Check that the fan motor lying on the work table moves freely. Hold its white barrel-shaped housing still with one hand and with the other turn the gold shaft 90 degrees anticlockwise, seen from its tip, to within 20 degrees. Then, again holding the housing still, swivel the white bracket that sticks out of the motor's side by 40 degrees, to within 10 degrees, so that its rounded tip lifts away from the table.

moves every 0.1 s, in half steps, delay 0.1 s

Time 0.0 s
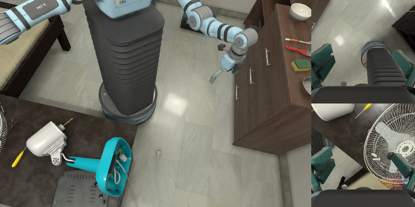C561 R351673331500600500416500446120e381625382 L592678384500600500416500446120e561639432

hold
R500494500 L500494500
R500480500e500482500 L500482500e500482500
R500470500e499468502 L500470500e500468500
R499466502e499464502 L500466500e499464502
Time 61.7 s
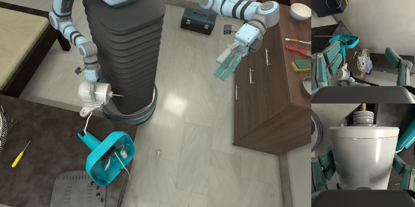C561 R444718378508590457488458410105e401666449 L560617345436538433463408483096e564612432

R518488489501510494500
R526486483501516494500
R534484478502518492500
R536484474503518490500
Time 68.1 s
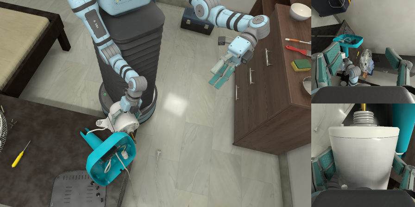C561 R481720343472591470417462460105e462677410 L560629345436538433463409483096e564625432

R519514488490496517500
R518514489490496517500
R516512493490496513500
R512508495491496511500
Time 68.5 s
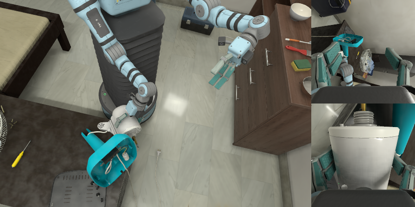C561 R484725340460585466424448462105e468673407 L560629345436538433463409483096e564625432

R508506498492496509500
R504510500493498508500
R504512500494498506500
R503504502
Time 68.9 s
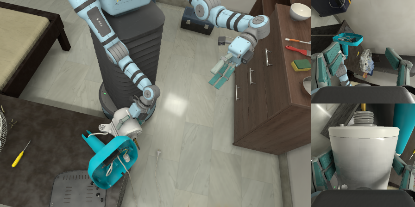C561 R484730339453580462428441463105e471670405 L560629345436538433463409483096e564625432

hold
R502496504
hold
hold
hold
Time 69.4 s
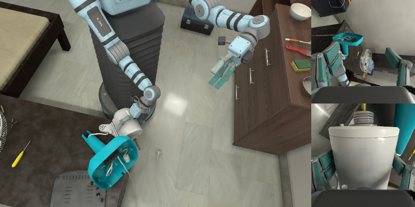C561 R484730339453579461429440463105e472669405 L560629345436538433463408483096e564625432

hold
R502504501498500499513
hold
hold
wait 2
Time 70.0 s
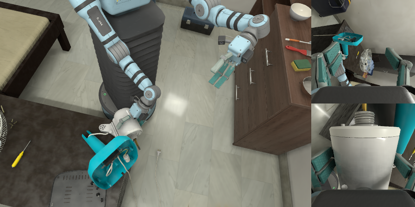C561 R485730340453579461429440464119e472669404 L560629346436538433463408484096e564625432

hold
hold
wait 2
R498500499
hold
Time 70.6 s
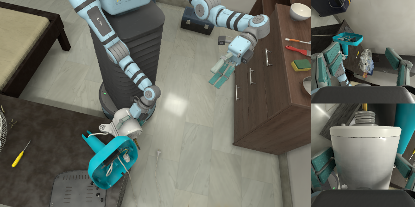C561 R485730340453579461429440464119e472669404 L560629346436538433463408484096e564625432

hold
hold
R508482502504498493500
R518462506507496483500
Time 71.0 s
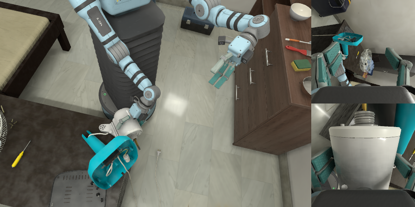C561 R485730339454580461429440463119e472669404 L560629346436538433463408483096e564625432

R521446508509496473500
R518440508512498468500
R507438500512502468500
R498436492512506468500
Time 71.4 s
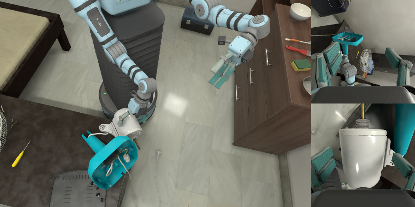C561 R489718341473590466419460457119e469673408 L560629346436538433463408484096e564625432

R489438482508508466500
R486438476502510464500
R484438472499512465500
R481436468499512465500
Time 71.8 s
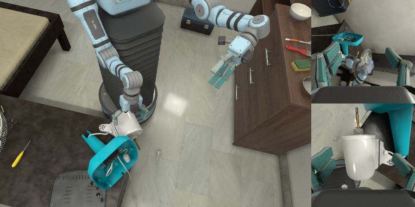C561 R487705337497595470409485461119e460674401 L560629346436538433463408484096e564625432

R480434467498512464500
R478434471498514464500
R476430474500514463500
R473424480505514464500 L497500501
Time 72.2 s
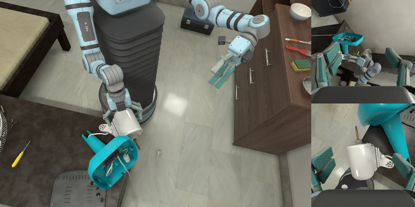C561 R483691331519593468405509470119e447673391 L560629346436538433463408484096e564625432

R470418487508516466500 L479506500501504503500
R467416493510516467500 L457512498500510507500
R464414498513516466500 L434518499501518510500
R461408503516516465500 L417520500502522513500
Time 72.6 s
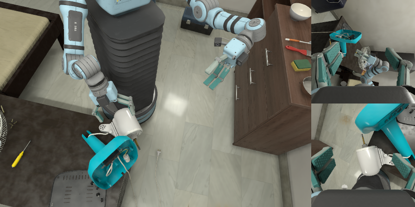C561 R477676329535588469407531481119e429665381 L556630345433536435465408484096e562626431

R461410508516514468500 L409520501502522513500
R459408511518514469500 L407520504501522514500
R459406515521514468500 L409518510500524516500
R460404521524514470500 L411516513502524517500
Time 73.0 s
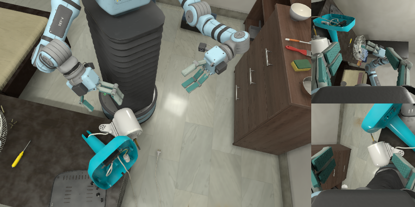C561 R468654330554580473417555498119e408652376 L535635345419529449473404489096e555631428

R463412520522514474500 L418512515503522515500
R467422518518512476500 L428508514502518513500
R471434514516510479500 L442506513500516512500
R478450510512506484500 L455502511499512509500
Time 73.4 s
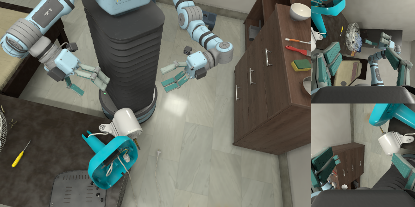C561 R460636334565573478429568515119e391635377 L518638348410520462482402491096e548634425

R490472506508502491500 L477500508500506504500
hold
hold
L503500499
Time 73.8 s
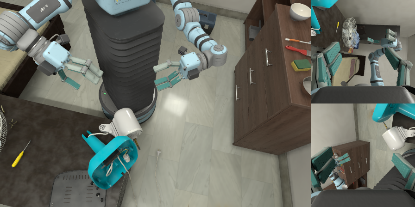C561 R458631335569570480433571519119e386629380 L513638349408517465485401492096e545636425

L500500500
hold
hold
L500500500
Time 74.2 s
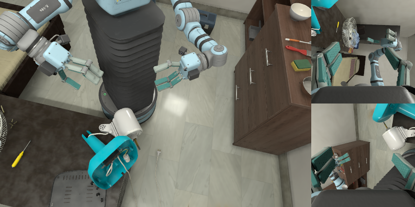C561 R458631335569570480433572519119e386629380 L513638349408517465485401492096e545636425

L501500498
L501500498
hold
hold
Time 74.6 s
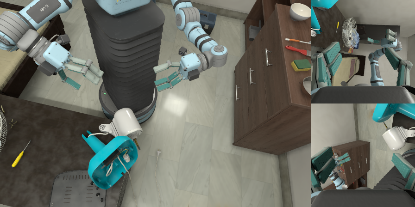C561 R458631335569570480433572519119e386629380 L513638349408517465485401492096e545635425

hold
R500504500e500506500 L500504500e501502498
R500510500e500512500 L500510500e501510498
R500518500e500520500 L500518500e500518500
R500524500e500526500 L500524500e500526500
R502532501e499534502 L499532502e500534500
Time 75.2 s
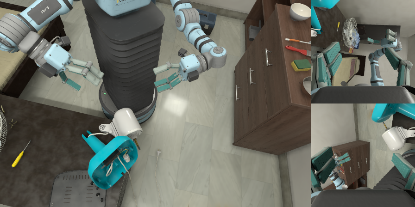C561 R458633335569570480433572519119e386631380 L513640349408517465485401492096e545637425

R502538501e495534504 L501538503e500536500
R499544502e488530509 L502546501e502536501
R499540502e492532507 L500542500e501534498
R499534502e497536501 L500534500e501534498
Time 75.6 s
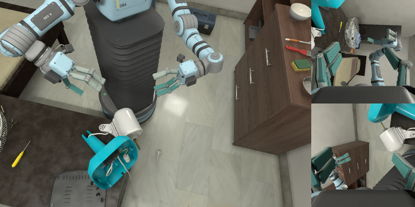C561 R458642335569570480433572519119e385638380 L513649349408517465485401492096e545644425

R500534500e501538498 L500532500e501534498
R500536500e500536500 L500536500e500536500
R502536501e500536500 L500536500e500536500
R499532502e500536500 L502532501e500534500
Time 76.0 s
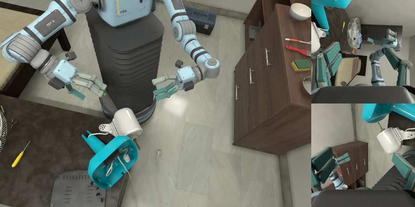C561 R458650335569570480433572519119e385646381 L513657349408517465485401492096e545652425

R499536502e497536501 L501536503e500536500
R500536500e497538501 L499538502e500538500
R502536501e499536502 L500536500e500536500
R500532500e500536500 L500532500e501532498
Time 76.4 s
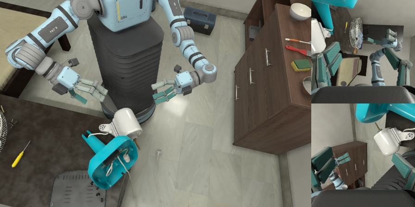C561 R458657335569570480433572519119e384653381 L513665349408517465485401492096e545660425

R500534500e499536502 L500534500e501534498
R500534500e500538500 L499534502e501534498
R499534502e499534502 L500534500e500534500
R499534502e500538500 L502534501e501536498
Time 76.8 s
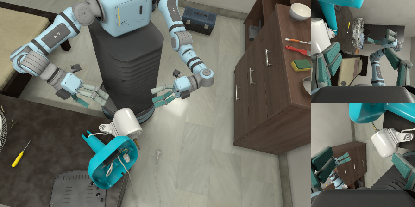C561 R458665335569570480433572519119e385661381 L513672349408517465485401492096e545667425

R502540501e499540502 L502538501e500538500
R502538501e500538500 L500538500e500538500
R500532500e501538498 L500534500e500536500
R500534500e500538500 L499534502e500536500
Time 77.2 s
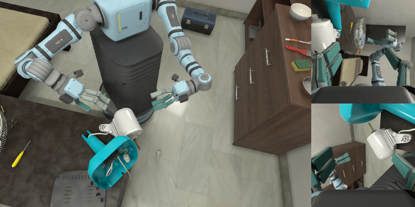C561 R458673335569570480433572519119e384669381 L513680349408517465485401492096e545675425

R500534500e500536500 L499534502e500534500
R500532500e500534500 L500532500e501532498
R499534502e497534501 L502534501e501534498
R502536501e496536502 L502536501e501536498
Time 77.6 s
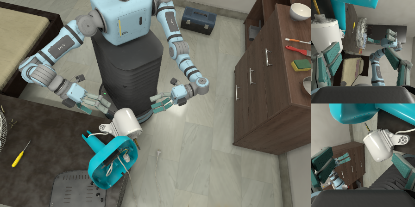C561 R458680335569570480433572519119e385676381 L513687349408517465485401492096e545683425

R502536501e500538500 L500536500e500536500
R500536500e500536500 L500536500e500536500
R500534500e500536500 L499534502e501536498
R500534500e499534502 L499534502e500534500
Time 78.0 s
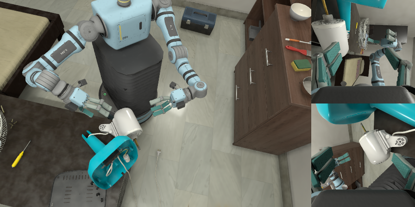C561 R458688335569570480433572519119e385684381 L513695349408517465485401492096e545690425

R499532502e500534500 L500532500e501532498
R499534502e499538502 L500536500e501534498
R500536500e501540498 L500536500e501536498
R500538500e500540500 L502536501e500538500
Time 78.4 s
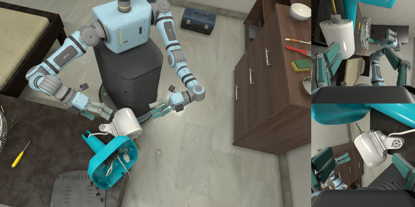C561 R458695335569570480433572519119e385691381 L513702349408517465485401492096e545698425

R502538501e497538501 L502538501e500538500
R502536501e500538500 L499536502e500536500
R500532500e500536500 L500532500e500534500
R500532500e500536500 L500534500e501534498
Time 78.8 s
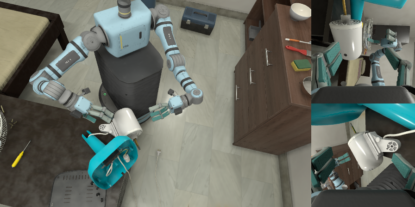C561 R458703335569570480433572519119e385699381 L513710349408517465485401492096e545706425

R500534500e500536500 L500534500e501534498
R500534500e497536501 L500534500e500534500
R500534500e497536501 L500534500e500534500
R499532502e501536498 L499532502e500534500
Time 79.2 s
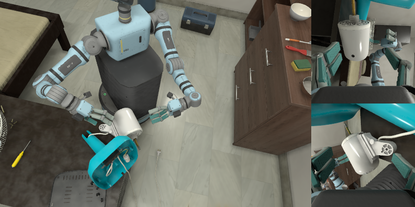C561 R458711335569570480433572519119e385707381 L513717349408517465485401492096e545713425

R502524501e507538495 L501526503e501534498
R502516501e508532493 L502516501e501524498
R500510500e504520498 L500510500e501514498
Re500508500
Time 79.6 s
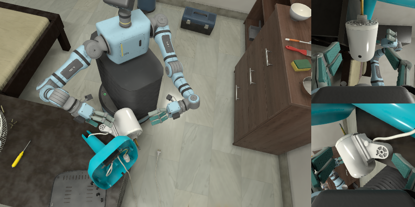C561 R458716335569570480433572519119e386714380 L513723349408517465485402492096e545720425

hold
hold
L480502486503498495497
L459502474503494490500
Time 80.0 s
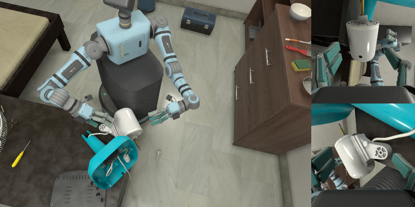C561 R458716335569570480433572519119e386715379 L513723349408517465485401492096e545721425

L449504468504494489500
L452506472503494490500
L456508477
L459510479499496497500
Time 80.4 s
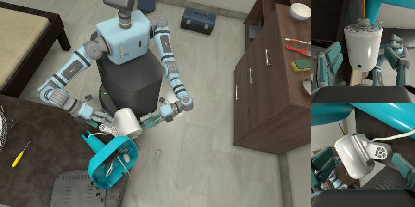C561 R458716335569570480433572519119e386715379 L504724343410524463478403489093e539717422

L466510483
L476506486501498498500
L486502492
hold
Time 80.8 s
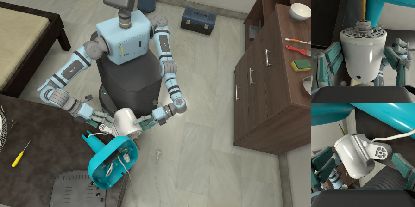C561 R458716335569570480433572519119e386715379 L496726339411525462477403488093e535713420

hold
L500500500500500500479
hold
hold
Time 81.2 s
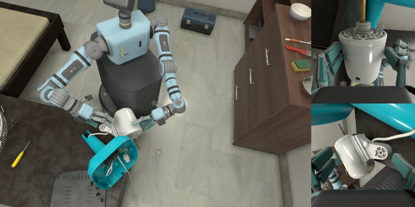C561 R458716335569570480433572519119e386715379 L496726339411526462477403488092e535713420

hold
hold
hold
hold
